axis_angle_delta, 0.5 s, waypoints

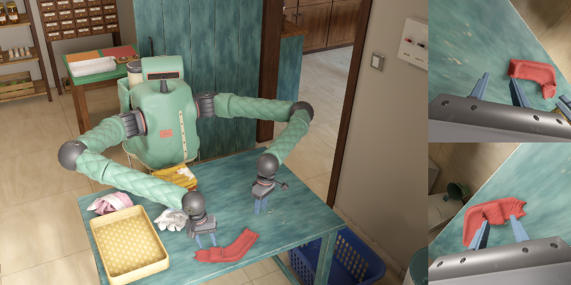R 888 -194 68, 12 20 -97, -51 -83 -23, 45. L 849 74 98, 7 -16 -99, 41 -90 17, 44. Base. Camera 1937 -736 1282, -74 40 -54, 48 87 -1

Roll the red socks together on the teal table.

right position: -1.8 -2.8 -1.7; rotation: -0.86 0.50 0.06 4.7; gripper: 3.1
left position: 0.0 0.0 0.0
base: 0.0 0.0 0.0
